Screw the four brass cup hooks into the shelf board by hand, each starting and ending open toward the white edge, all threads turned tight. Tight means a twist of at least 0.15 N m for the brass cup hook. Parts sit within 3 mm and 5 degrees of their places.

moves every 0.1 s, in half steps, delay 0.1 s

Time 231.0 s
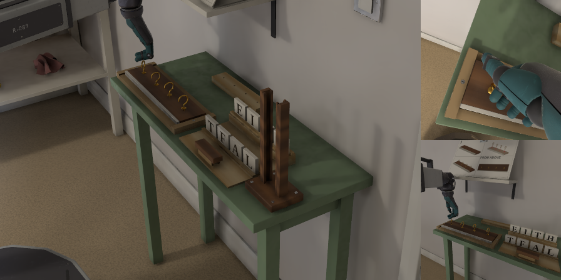C532 R430727729450584478579555527000t564595580i522571606m505573612r487568606l470561593e417669711

R517500476491394495500
R522498479491394495500
R522498483491402495500
R515500490494438497500
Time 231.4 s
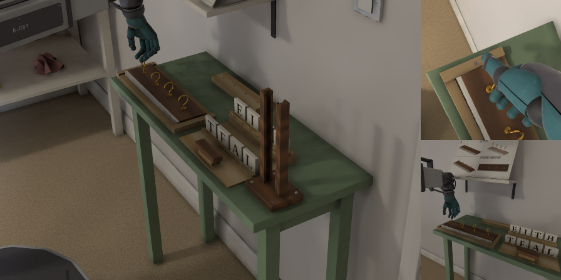C532 R435727723486582445540556573000t564595580i522571606m505573612r487568606l470561593e417669711

R508500497
hold
hold
R500514498
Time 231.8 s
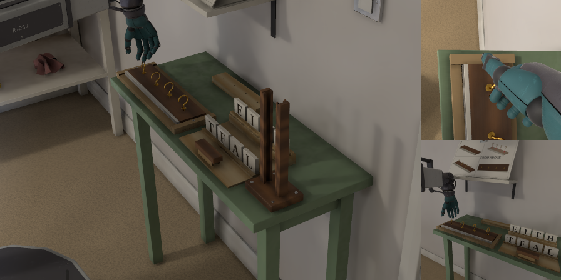C532 R437727722497581442527557578000t564595580i522571606m505573612r487568606l470561593e417669711

R500528498
R502532498
R502530500502506500500
R493520505504538501500
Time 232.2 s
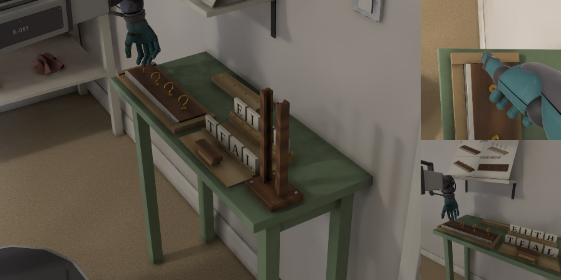C532 R437733722496581442527557577000t564595580i522571606m505573612r487568606l470561593e417674711

R485508508507574505500
R483502512509590505500
R484500516509594505500
R486500520509594505500
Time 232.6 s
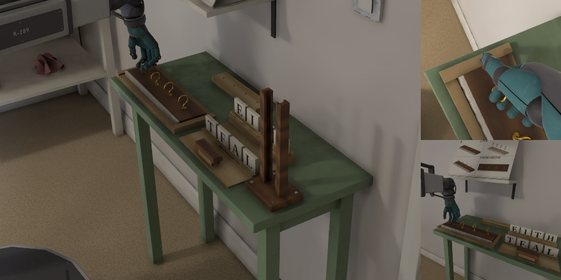C532 R432735725466583456563555555000t564595580i523570606m504573612r487568606l470561593e417675711

R491500521509592505500
R496500519507574505500m501500500
R500500514504556503500i499500501
R502500512502544502500
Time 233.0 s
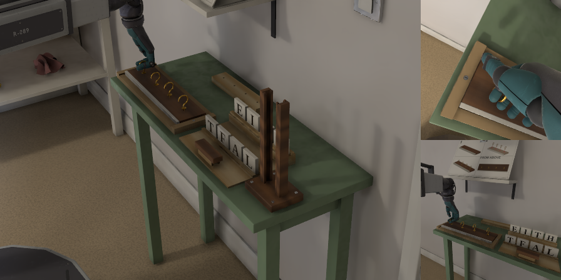C532 R430735730446583489582555513000t564595580i523570606m504573612r487568606l470561593e417675711

R501498510502536502500
R501500506502522502500m502499499
Ri497501500m503497499
hold
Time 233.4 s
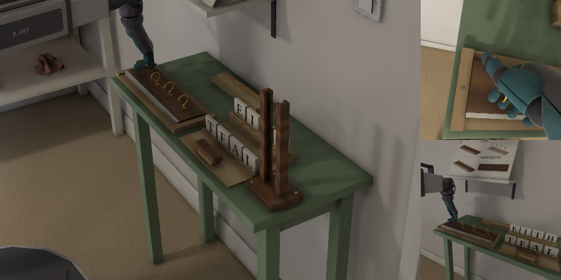C532 R429735732444583501583556495000t564595580i524570606m503578613r487568606l470561593e417675711

Rm502494498
Ri499501500m501494497
Rm500493497
R501498496500498500500m500493497
R503498490500476498500m500493497
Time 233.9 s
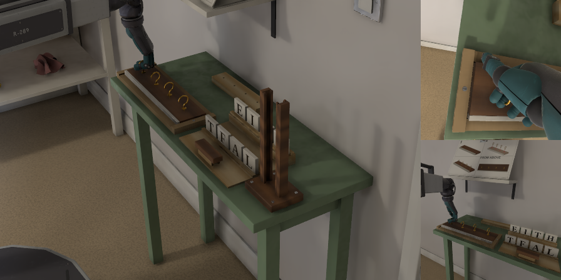C532 R430735733444583502583556496000t564595580i522570606m506576612r487568606l470561593e417675711

R502498484498452498500i500501499m500492497
R502498482496444497500
R504498485496448497500m499493497
R503494492498468498500m499494497
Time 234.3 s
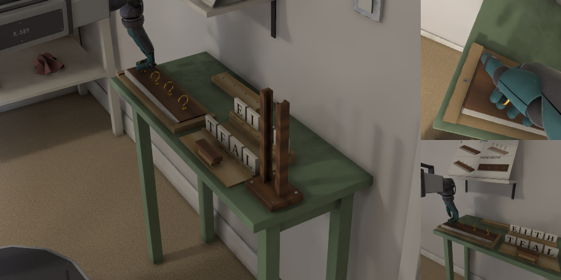C532 R430735729448584482581555522000t564595580i522571605m506572611r487568606l470561593e417675710

R502490498500492500500
R501490504502518502500i501501501m500497499
R499496508502536502500m500499500
R499498510502542502500m501500500
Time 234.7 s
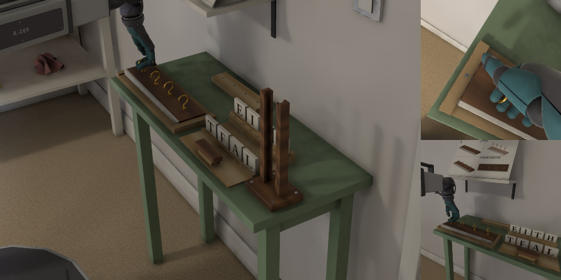C532 R430734729448583482581555522000t564595580i522572606m504569610r487568606l470561593e417674710

R500498512504542501500m501500500
R501498510504538501500i499499500m501501500
R501498510502530502500
R501500506500518502500m502500500
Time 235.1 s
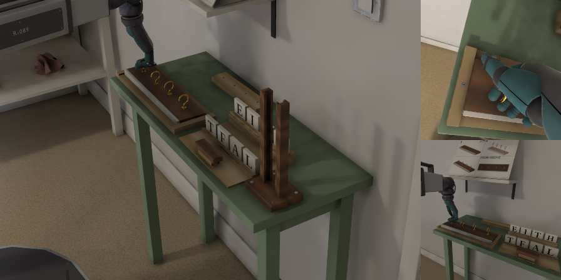C532 R430733732444583499583556499000t564595580i524572606m503572611r487568606l470561593e417674711

Ri498498500
R502500502i498498499m503499501
Ri498499499m503499500
Ri498500500
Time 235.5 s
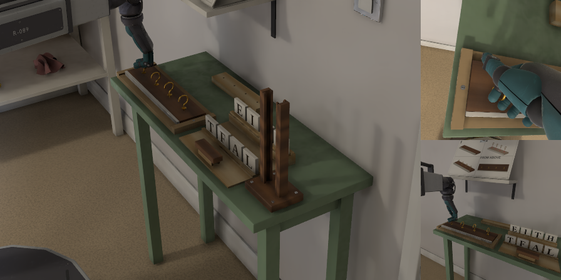C532 R429733732444583501583556495000t564595580i524569605m504573612r487568606l470561593e417674711

Ri498501500
R502502502502502500500i498502501m503499500
R502504504502506502500i497502501
R503504506502512502500
R503504506502518502500i497503501m504499500
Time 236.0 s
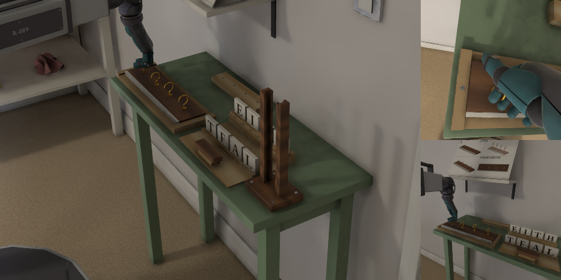C532 R430733732444583503583556493000t564595580i523569605m504573612r487568606l470561593e417674711

R503504506502520502500
R503506506501514504500i497504501
R504506503m504498499
Ri496505501
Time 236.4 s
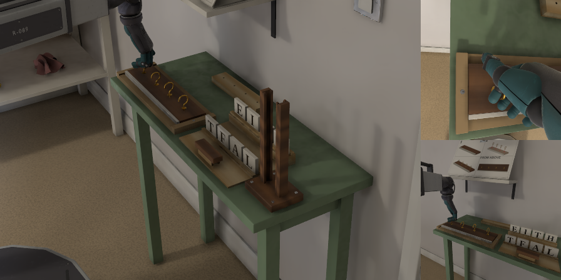C532 R430733733445583509581556484000t564595580i523568605m503574612r487568606l470561593e417674712

R502506502502502502500i496506501
Ri496507502m505498499
hold
R504506499502494502500i495512503m506502501r500505502l499504501
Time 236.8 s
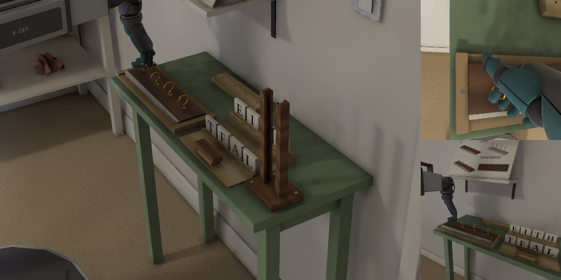C532 R429733733445583509582556484000t564595580i523568605m503574612r487568606l470561593e417674712

R503508492500458500500i494521504m508515504r499516504l498511503
R504508481498420500500i493525504m508518504r499516504
R507508479496414501500i493526502m510520503r499514502l498511502
R512510482496426501500i493527500m510523502
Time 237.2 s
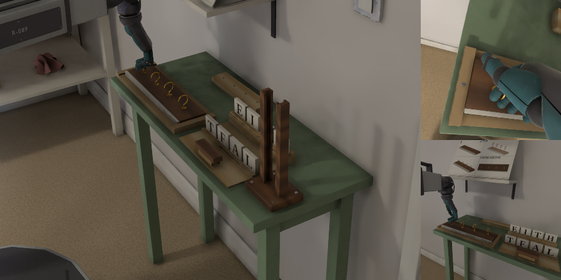C532 R429733730448584486583554516000t564595580i522578609m505580615r486582610l468571596e416674711

R511510491496458501500i493527497m510520500
R510508497498486502500i495523496
R510506503i496514496m508514499
R513508504i496512497m508514498
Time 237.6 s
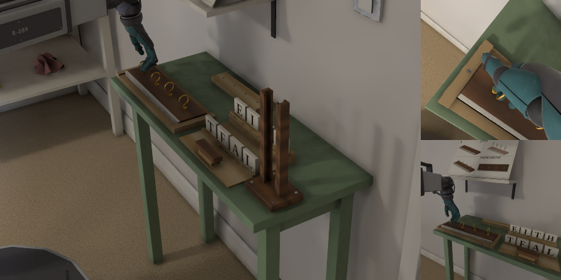C532 R430733727455584472577553536000t564595580i521597609m507591616r486587610l467576596e416674710

R515508506i495508498
R517506508i496507498m507516498
R519504510i496506498
R519500510i497506499m507518498
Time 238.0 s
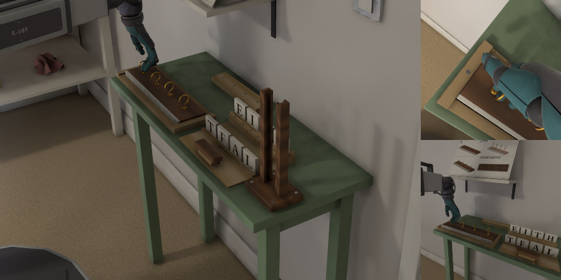C532 R431733727454584472577554535000t564595580i522594609m507589616r486587610l467576596e418674711

R515492508i497506499m506519498
R510482503m505508498
R502468498i499496500m497494501
R499462496i501492501m496488501
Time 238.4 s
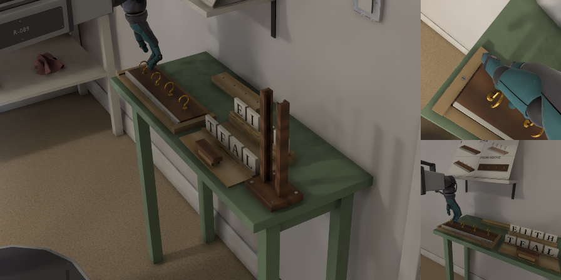C532 R433730729454584471576554535000t564595580i521599608m511608614r486587610l467576596e419670712

R498462496i501491501m496488501
R498466496m498490501
R498478496i502497500m497495501
hold
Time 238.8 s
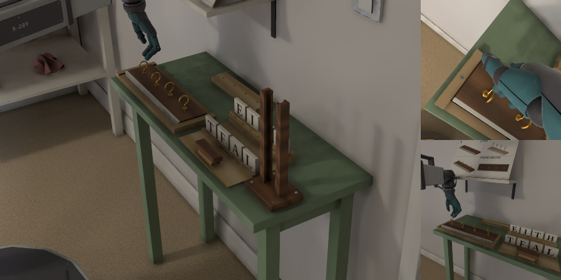C532 R432722728454584471576554535000t564595580i522590610m507594616r486587610l467576596e419665711

hold
hold
R507500491i499489499m500488498r501488498l501491499
R510500481i499484498m500483497r501484497l502487498
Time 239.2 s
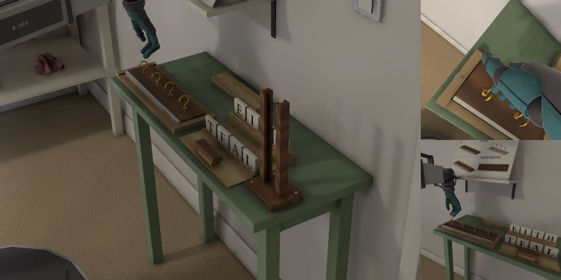C532 R433722728453584471576554535000t564595580i523587609m505591616r486585610l467575596e419665711

R516502466500498500500i499485497m500484496r501484497l502487497
R522502453i500496499m500496499r501496499l501497499
R527502444500498500500t499501500i500496499m500496498r501496499l501497499
R527502444500498500500t497502499i500495498m500495498r501496498l501497499
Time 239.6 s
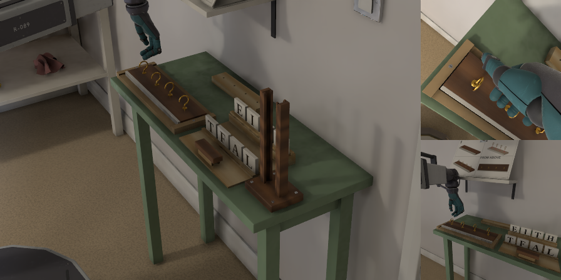C532 R437723718454584471576554536000t564596580i523574607m505577613r488572608l469564594e422665703

R524506451t495503499r500495498l500497499
R519512459500498500500t501499500i500499499m500498500r500499499
R516516468
R511518478i500501501
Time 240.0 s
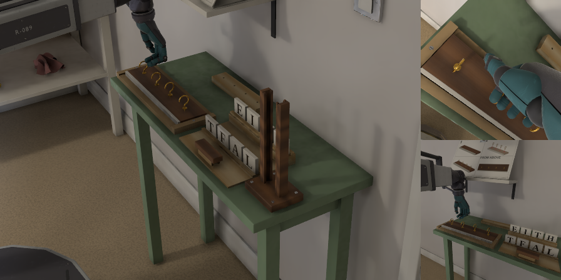C532 R441725710454584471575554537000t563596579i523570606m505573612r488568606l469561593e425667695

R508516485
R505510491
hold
R502502498
